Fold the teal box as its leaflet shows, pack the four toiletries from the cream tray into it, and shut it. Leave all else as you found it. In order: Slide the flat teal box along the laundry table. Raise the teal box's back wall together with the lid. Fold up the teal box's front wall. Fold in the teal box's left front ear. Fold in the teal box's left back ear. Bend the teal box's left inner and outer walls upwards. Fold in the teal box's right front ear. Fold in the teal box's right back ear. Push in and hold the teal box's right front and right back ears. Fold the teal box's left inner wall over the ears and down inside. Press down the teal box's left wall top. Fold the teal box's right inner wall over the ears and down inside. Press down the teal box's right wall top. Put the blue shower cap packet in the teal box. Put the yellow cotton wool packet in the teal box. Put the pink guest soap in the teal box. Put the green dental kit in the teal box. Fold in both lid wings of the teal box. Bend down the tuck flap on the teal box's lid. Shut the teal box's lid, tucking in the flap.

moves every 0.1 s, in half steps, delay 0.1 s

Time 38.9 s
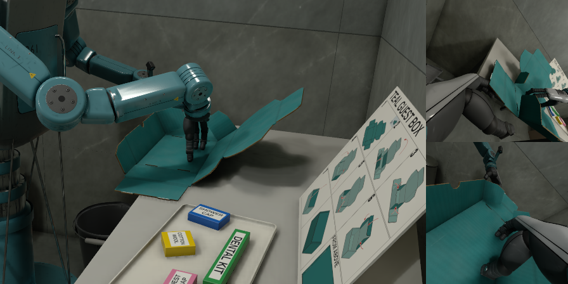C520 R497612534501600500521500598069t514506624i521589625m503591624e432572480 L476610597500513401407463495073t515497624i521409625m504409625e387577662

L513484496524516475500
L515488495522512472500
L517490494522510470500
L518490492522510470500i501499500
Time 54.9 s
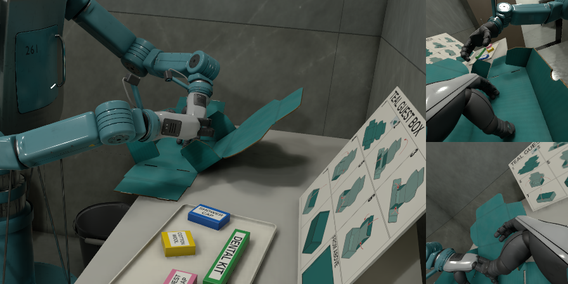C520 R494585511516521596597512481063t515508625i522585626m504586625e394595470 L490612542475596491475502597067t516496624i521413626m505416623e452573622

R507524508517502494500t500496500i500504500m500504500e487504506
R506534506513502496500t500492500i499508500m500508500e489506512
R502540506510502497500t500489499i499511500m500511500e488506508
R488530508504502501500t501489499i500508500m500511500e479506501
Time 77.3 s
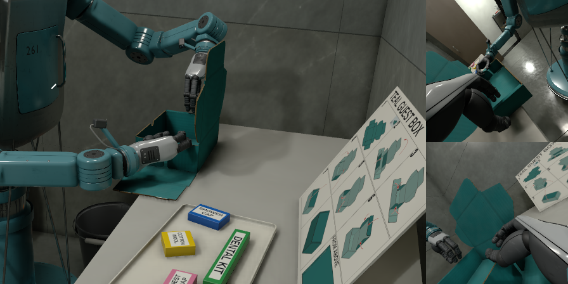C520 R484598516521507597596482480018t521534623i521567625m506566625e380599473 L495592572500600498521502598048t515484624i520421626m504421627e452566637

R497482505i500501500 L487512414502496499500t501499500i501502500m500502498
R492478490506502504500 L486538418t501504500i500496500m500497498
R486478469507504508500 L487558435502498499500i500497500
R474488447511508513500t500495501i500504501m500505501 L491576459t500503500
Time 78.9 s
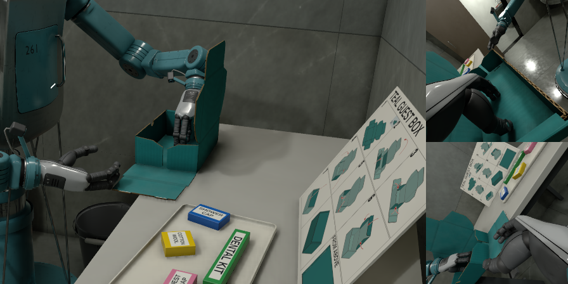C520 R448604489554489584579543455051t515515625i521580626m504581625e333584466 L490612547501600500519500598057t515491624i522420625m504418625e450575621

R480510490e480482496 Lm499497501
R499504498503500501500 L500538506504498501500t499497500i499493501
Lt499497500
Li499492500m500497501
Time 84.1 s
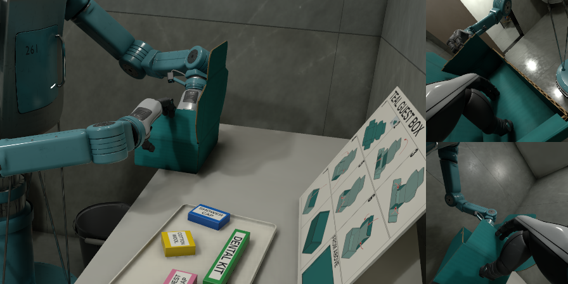C520 R477591509527563573532422554073t515503625i521592625m504591625e390588451 L491612547501600500518500598060t516491624i521416625m504418625e450575621

R528526527496472489500 Lt499495501i500501501
R526526527491476492500m500499500
R519526525480484498500t500502500i500498500 Lt499495500
R513528521470492504500t500507500i500496500m500498500 Lt500493500i499503500m500501500
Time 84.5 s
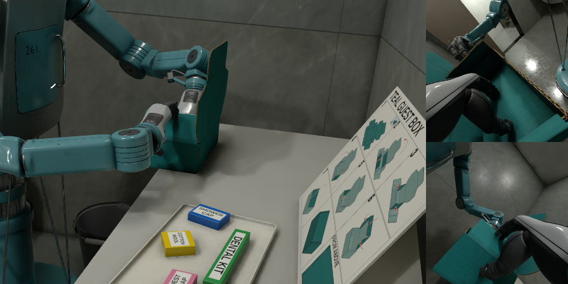C520 R481595513520562576519422559073t515503625i521591625m504590625e401587456 L491612547501600500518500598060t516491624i522416625m504418625e450575621

R509526514465498507500t501516500i499490500m500494500 Lt500489499i499505500m500502500
R507524508465500509500t501518499i499488500m500493500
R506524506467500509500t500509500i500494500m500495500e517478480
R505524509471500507500t500503500 Lt500492500
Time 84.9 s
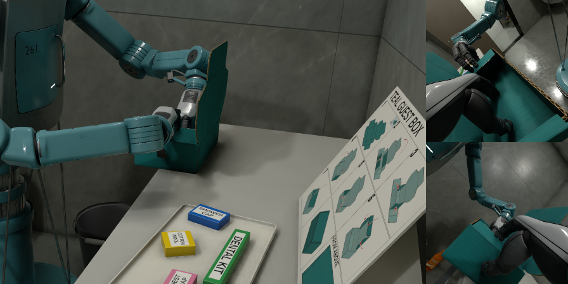C520 R482601515514579560518439577059t515512625i521584625m504586625e406583453 L491612547501600500518500598058t516490624i521416625m504418625e450575621

R505526509475500506500t499499500 Lt500495500i500503500m500500501
R504524507477500507500 Lt500497501
R503518503477500507500t500505500i500496500m500495500 Lt500498501i500502501
R503516501475500506500 Lt500499501
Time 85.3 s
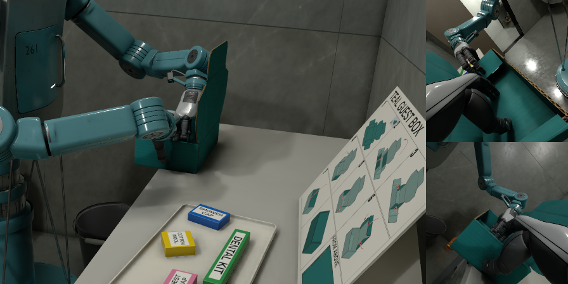C520 R482605516510590543520456588056t515512624i521583625m504584625e410579451 L491612547501600500518500598056t516488624i521416625m504418625e450575621

R503514501475500506500t500505500i500495500
R504512501477500506500t500505500i500495500m500496500 Li500501500m500499500
R504512501477500506500t500505500i500495500m500496500 Lt499500500
R503512501475500506500i500495500m500496500
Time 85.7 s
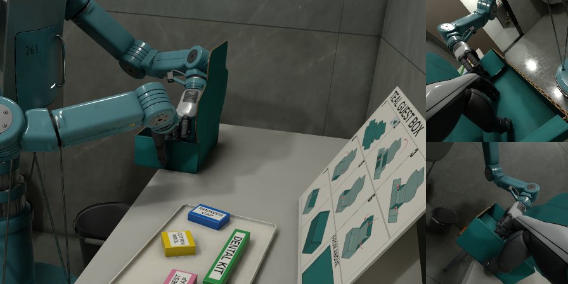C520 R482607516506596526521473594047t515517624i521579625m504579625e414576451 L491612547501600500518500598055t516488624i521416625m504419625e450575621

R503510501475502506500t500505499i500495499m500496499
R504510499477500506500t500505499i500495499m500496500
R504510499477500506500
R504510499475500506500t500504499i500496500m500497500
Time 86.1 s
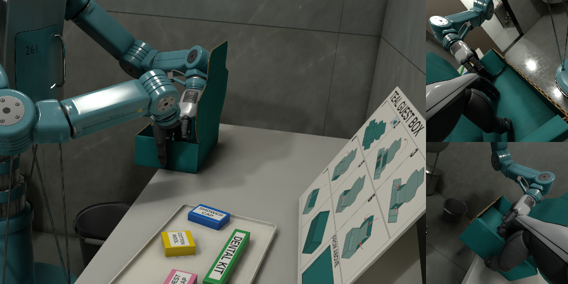C520 R482609515503599511523489597039t515521624i521575625m504575625e418573452 L491612547501600500518500598056t516488624i521416625m504418625e450575621

R502508499481500506500t501504500m500497500
R503506497490500503500t501504500i500496500m500497500
R503506495t501505500i500496500m500497500
R503506495498500501500t500506499i500494499m500496499
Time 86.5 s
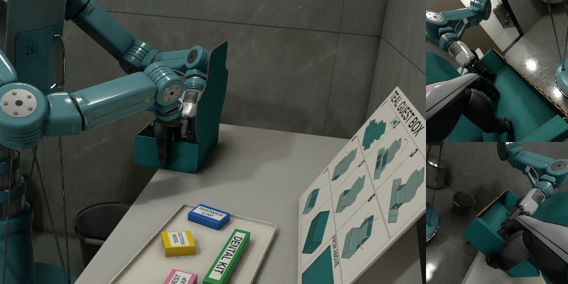C520 R482610514499600495523505597031t515526624i521571625m504572625e422571453 L491612547501600500518500598056t516488624i521416625m504418625e450575621

Rt500507498i500494499m500495499
R501506496498500501500t500507498i500492499m500495499
Rt500508498m500495499
R502506493496500501500i499491498m500494499
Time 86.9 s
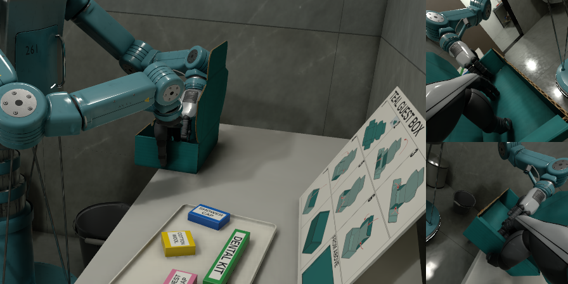C520 R482611514499600494522506597026t516529623i521569625m504570625e422571453 L491612547501600500518500598056t516488624i521416625m504418625e450575621

R501508491t501509498
Rt501510498i499491498
R501508489503500501500t501510497i500490497m501494498
R501508489508500499500t501511497i500489497
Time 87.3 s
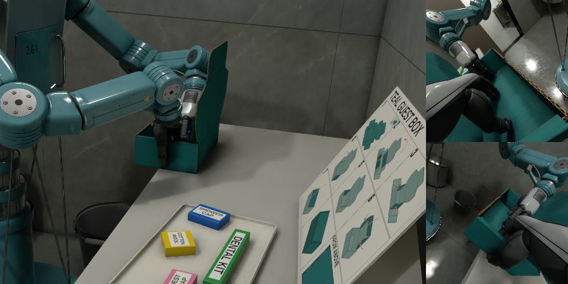C520 R481610513499600494522506597024t515530623i521569625m504569625e422571453 L491612547501600500518500598056t516487624i521416625m504418625e450575621

R501508489512500498500t501511497i500488497m500493498
R501506489514500498500t501512497i500487497m500492498
R501506491515500499500t501512496
R501506491516500499500t501512496i499485496m501491497
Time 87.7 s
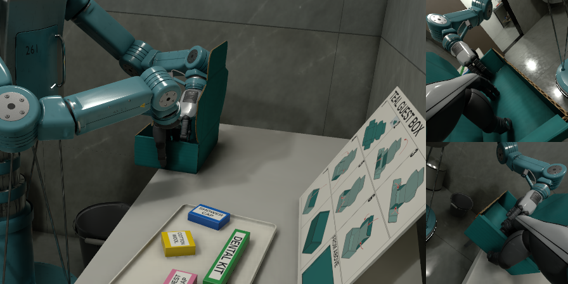C520 R481611513501600501522499598022t515532623i521569625m504570625e419572451 L491612547501600500518500598056t516488624i521416625m504418625e450575621

R500504494516500497500t501515495i499483495m500489496
R501502496516500497500i499483495m500489496
R501502497514500498500t502515495
R504502499t502516495i500486495
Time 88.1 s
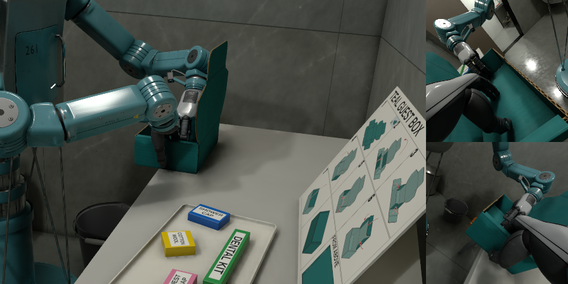C520 R481611512503599513522487597013t515536622i521563624m504564624e415574450 L491612547501600500518500598056t516488624i521416625m504418624e450575621

Rt503517494i500487495m501494498
Rt503518493i499487495m501494498
Rt503519493i499488496m500494499
Rt503520492i499488496
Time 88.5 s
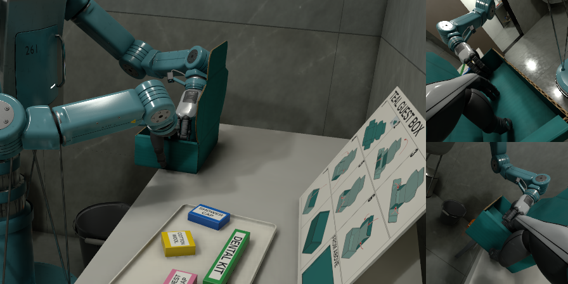C520 R481611511504599516522483596005t515539622i521558623m505559622e414575449 L491612547501600500518500598056t516488624i521416625m504418624e450575621

Rt503522491i500486495m500494499
Rt503524490i499484494m500492498
R504504505494500502500t503525489i499483493m500492497
R504510507484500503500t504526488
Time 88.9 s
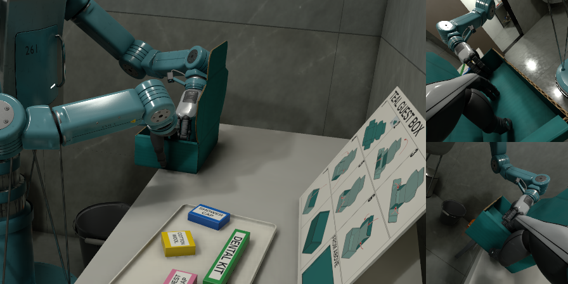C520 R481611511504599516522483596004t515539622i521557624m504558624e414575449 L491612547501600500518500598056t516488624i521416625m504418624e450575621

R504514507478500505500t504527487i499482492m501492496
R504518507477500506500i499483492
R504520507483500506500t501513495i500492497m500496499
Rt500501500i501500500m499500500
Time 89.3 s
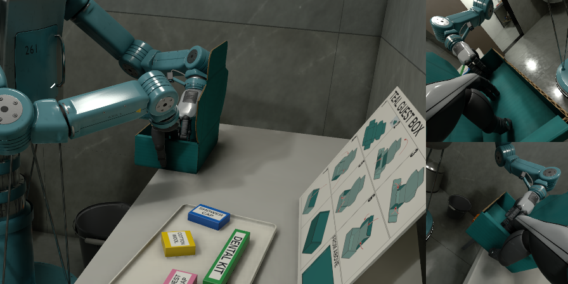C520 R481611512502600503522496597003t515538623i521556624m504557623e418573451 L491612547501600500518500598056t515488624i521416625m504418624e450575621

R503518503497500503500t499500500i499502501m499502501
Rt500500499i499503500m500503500
Rt500500499i500503500m500503500
Rt500499499i500505500m500504500
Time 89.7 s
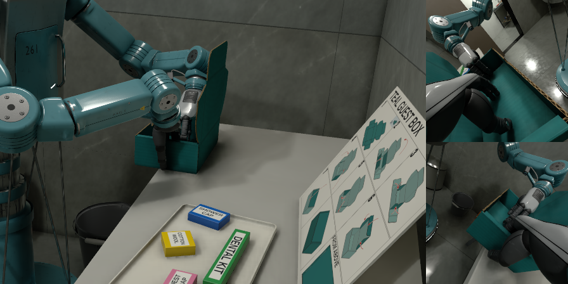C520 R481612512500600499523501597008t515535623i521557624m503559624e419572452 L491612547501600500518500598056t516488624i521416625m504418624e450575621

Rt500498500i500506501
Rt500498500i500507502m500503501
Rm500503501
Ri500506502
R503490501t500494501i500512502m500507501
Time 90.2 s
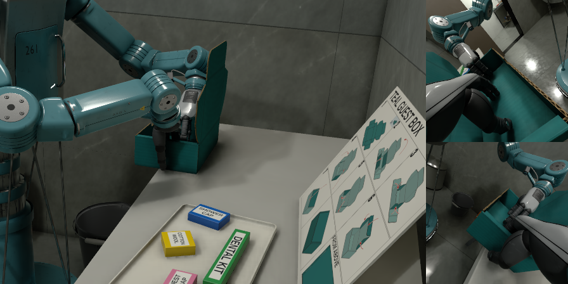C520 R481612512500600500523500597013t515533623i521560624m504562624e419572452 L491612547501600500518500598056t516488624i521416625m504418624e450575621

R502466499502500499500t500496501i500511502m500505501
R504444499t500491502i500510501m500507501
R503438497502500499500t500496501i500499500m501501500
R504440499503500501500t500492500i500502499m501505500
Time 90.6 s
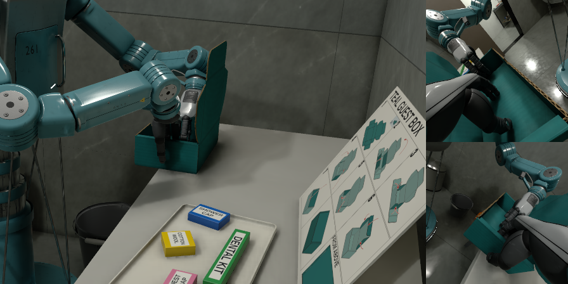C520 R481606512501600500522499597027t515528624i521572626m504569625e420570450 L491612547501600500518500598056t516488624i521416625m504418624e450575621

R504440499504500501500t500498500i500498499m500501500
R501456489t500494500i500504500m500505500
R497482478498500501500t501499500i500501500m500501500
R496500470494500502500t501494500i500506500m500506500
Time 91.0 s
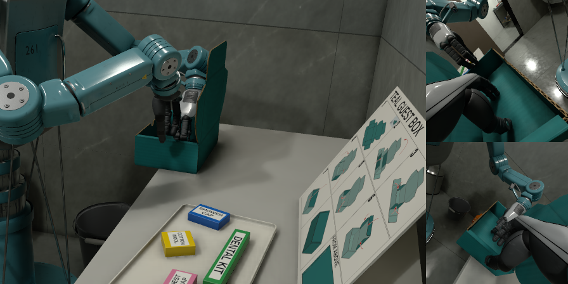C520 R481593511501600503523497597035t515522624i521572625m504572625e422566448 L491612547501600500518500598056t516488624i521416625m504418624e450575621

R496504468m500504500
R496508476497500503500
R500516487t500498500
R503522497
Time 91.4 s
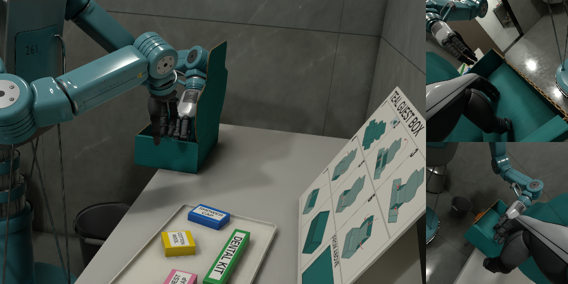C520 R479593505500600500523500597045t515517624i521577625m504577625e420565445 L491612547501600500518500598056t516488624i521416625m504418624e450575621

R504524499500500500500
R503530495
R502538493i500501501
R502544493m500501501
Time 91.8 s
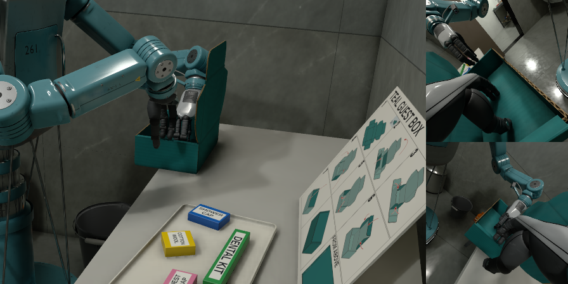C520 R479595505501600501522499597046t515516624i521577624m504577625e419566445 L490612547501600500518500598056t515488624i521416625m504418625e450575621

R501550491
R501554489
R506504500499500503500i499502502m500502502 L506504498501500502500
Rm499503502
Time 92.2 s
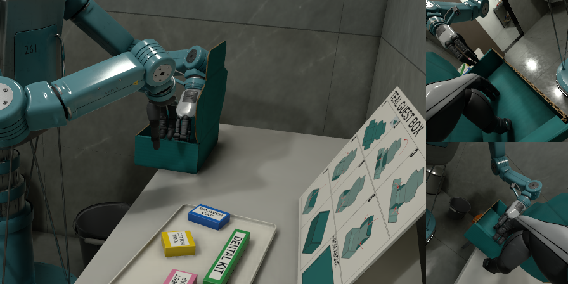C520 R479595505502600505522495597046t515516624i522577624m504577624e418567445 L490612547501600500517500598056t515488624i521416625m504418625e450575621

R507506502 Lt500501500
R500506500496500499500i500499500
R500506500i500499499 L501506502
R502500499m500501501
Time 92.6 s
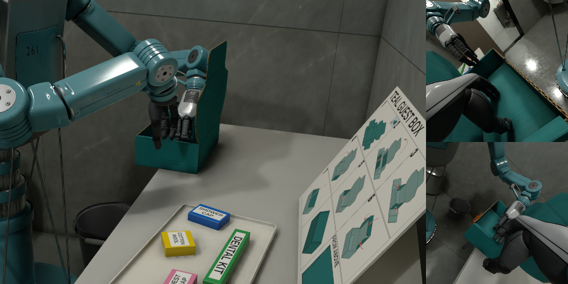C520 R480595505501600505522495597048t515516624i521579626m504578625e418567445 L491612547501600500517500598056t516488624i521417625m504418625e451575621

R501468502498504501500 L501504502
R501434504498506501500t500499500i500501500m500502500 L503500501499500498500
R499436496498514501500m500500499 L506498498498502492500
R494460483500524500500t500497500i500503500m500501499 L508498493498506488500
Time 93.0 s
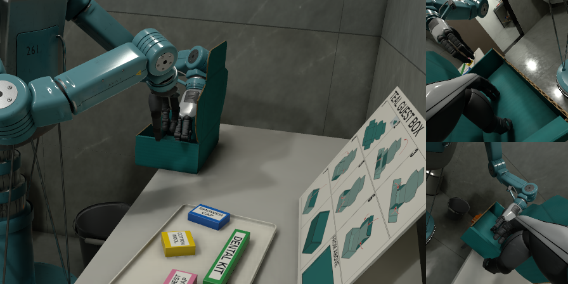C520 R480590505501600504524496597048t515516624i521578625m504579626e420564444 L491612547501600500517500598056t516488624i521417625m504418625e451575621

R490486470501532502500 L512498486496510480500
R486504465501536502500t500497500m500502500 L516498478493512473500t500501500i500499500m500499500
R486512463501540502500i500502500 L520500477490512470500t500502500m500498500
R488512462498540501500t500498500i500502500m501502500 L522500476490512470500
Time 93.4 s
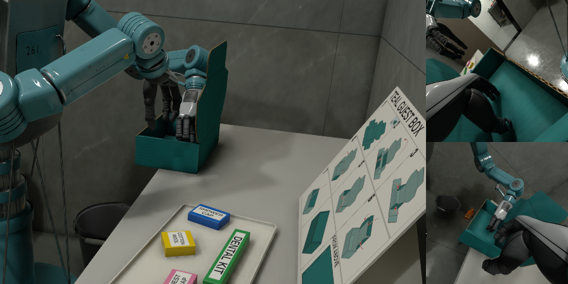C520 R478583500501600503544497590052t515513624i521581625m504580625e415563439 L494611544515599496524500597056t515488624i521417625m504418625e450575621

R488512462498540501500t500497500i500503500m501503500 L522502476492514469500t500502500i500499500
R490512463501540502500m500502500 L524502477493512471500
R496514463501540502500t500497500i500503500m500503500 L527502481495510478500
R504514461498540501500 L532500483495506485500
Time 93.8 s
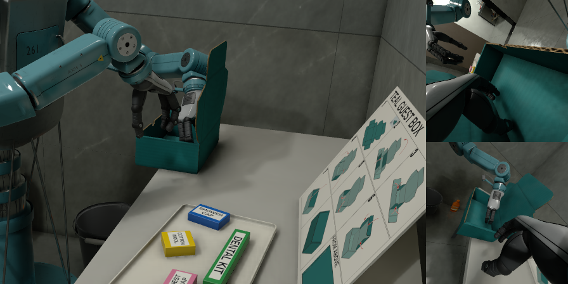C520 R476585492501600502569497572058t515511624i521583625m504583625e406564433 L500611538535593487533500595060t515490624i521416625m504416625e449576620

R519514460498538501500t500497500i500503500m500503500 L537500486
R529512459501538502500 L539502489
R535512459501540502500t500497500i500503500m500503500 L541500491
R538514460498540501500 L534496493499500498500
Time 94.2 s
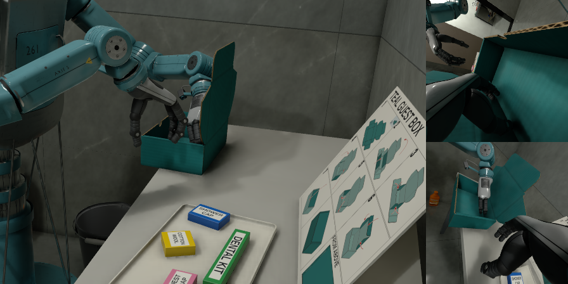C520 R479588484501600502587498550064t515508624i521586625m504586625e402564431 L508611535541590484535500594060t515491624i521416625m504416625e452575616

R538514460498540501500t500497500i500503500m500503500 L498468507499502496500
R538512460500540500500 L460438526498504492500t500499500i500501500m500501500
R537512458500540500500t500497500i500503500m500503500 L448420540494504487500
R537512458498540501500 L455418550491506484500m500500501
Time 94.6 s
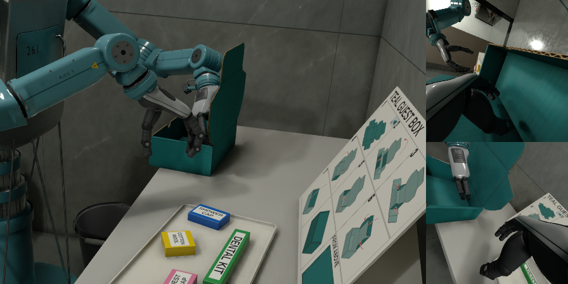C520 R486590476500600501597499526069t515505624i521589625m504589625e404565433 L509606536542589483536500593060t515491624i521416625m504416625e453573618

R537512458498540501500t500496500i500503500m500503500 L471428564487510481500m500501500
R538512460498538501500t500497500 L483444577486512477500
R538514460498538501500t500497500i500503500m500503500 L497464594486512475500
R538514460498540501500t500498500 L507476605484512471500
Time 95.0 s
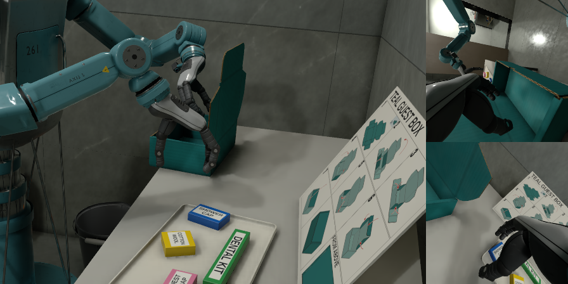C520 R495593466500600501600500493076t515501624i521592626m504592625e408567436 L502589549554579473542502591058t515490624i521417625m504417625e447573635

R537512458498540501500t500497500i500503500m500503500 L515484609484512470500
R537512458498540501500 L520482605484512470500
R538512460500540500500t500497500i500503500m500503500 L530474591484512470500
R534512464500536500500 L540466577484514470500
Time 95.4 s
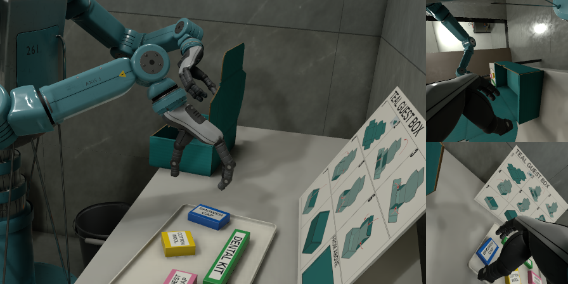C520 R503596457499600500593501464082t515498624i521596626m504595625e414567441 L504583571567562459551502586058t515490624i521417625m504417625e435570654

R522508476498522501500i500501500 L551456565483514468500
R508504491498508501500 L553452552484512470500
L533468529489508480500
L511488509
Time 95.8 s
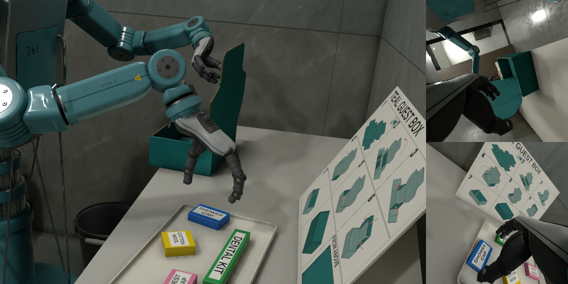C520 R507597452499600501586502449086t515496624i521598625m504597625e418567445 L514574585574541446559501581058t515490624i521417625m504417625e433569656

R500500500
hold
hold
hold
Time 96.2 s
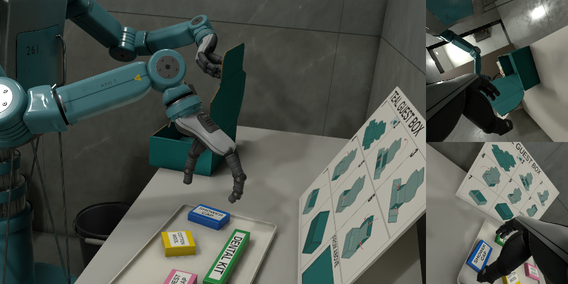C520 R507597452499600500586501449086t515496624i521598626m504597625e418567445 L516572586574537444560500580058t515490624i521417625m504417625e433569656

R497498499
hold
hold
L501502502
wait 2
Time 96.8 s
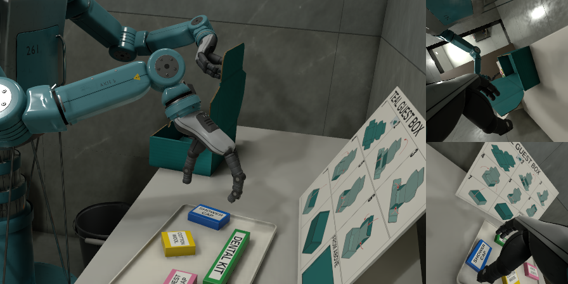C520 R507597452499600500586501449086t515496624i521598626m504597625e418567444 L516572586574537444560500580058t515490624i521417625m504417625e433569656

R501524502500502500500
R503550501
R503556501
R500548500
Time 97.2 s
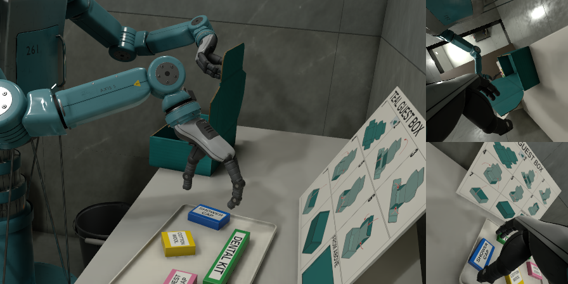C520 R507602452499600500585501448086t515496624i521598626m504597625e418568445 L516572586574537444560500580058t515490624i521417625m504417625e433569656

R500538500
R500532500
R500518500
hold
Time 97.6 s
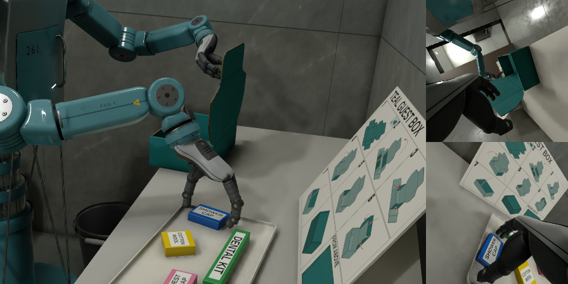C520 R507610452499600500585501448086t515496624i521598626m504597625e416571447 L516572586574537444560500580058t515490624i521417625m504417625e433569656

hold
Rt500503500i500498500m500497500
Rt500509500i500492500m500492500
Rt500512500i500489500m500488500
Rt500512500i500489500m500488500
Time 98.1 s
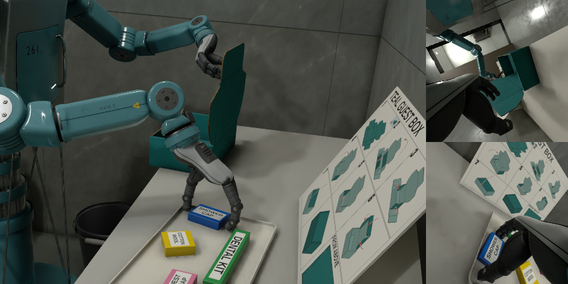C520 R507611452499600500585501448080t515500624i521594626m504594625e416571447 L516572586574537444560500580058t515490624i521417625m504417625e433569656

Rt500510500i500489500m500490500
Rt500502500i500499500m500500499
Rt500507500i500499500m500500499
Rt501511500i500498500m500499500
